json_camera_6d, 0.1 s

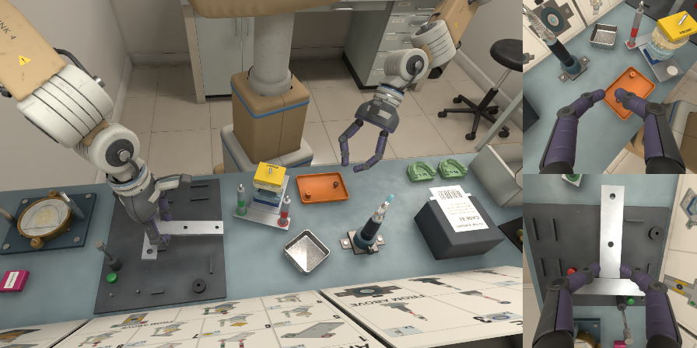R -186 104 602, 11 62 78, 11 77 -63, 24, tips 0 -21 145, 0 20 146. L 209 -24 707, -41 88 22, -81 -47 35, 12, tips 0 15 146, 0 -14 147. Base. Camera 630, 4 -63 -78
{"right": {"position": [-0.186, 0.104, 0.602], "rotation": [0.987, -0.158, -0.013, 0.115, 0.768, -0.630], "gripper": 0.024, "thumb": [0.000, -0.021, 0.145], "index": [0.000, 0.020, 0.146]}, "left": {"position": [0.209, -0.024, 0.707], "rotation": [-0.410, 0.033, -0.911, -0.812, -0.467, 0.349], "gripper": 0.012, "thumb": [0.000, 0.015, 0.146], "index": [0.000, -0.014, 0.147]}, "base": [0.000, 0.000, 0.000]}

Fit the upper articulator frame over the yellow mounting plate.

{"right": {"position": [-0.167, 0.071, 0.574], "rotation": [0.983, -0.185, 0.006, 0.149, 0.770, -0.621], "gripper": 0.009, "thumb": [0.000, -0.001, 0.138], "index": [0.000, -0.007, 0.134]}, "left": {"position": [0.209, -0.024, 0.707], "rotation": [-0.410, 0.034, -0.911, -0.813, -0.467, 0.349], "gripper": 0.012, "thumb": [0.000, 0.015, 0.146], "index": [0.000, -0.015, 0.147]}, "base": [0.000, 0.000, 0.000]}
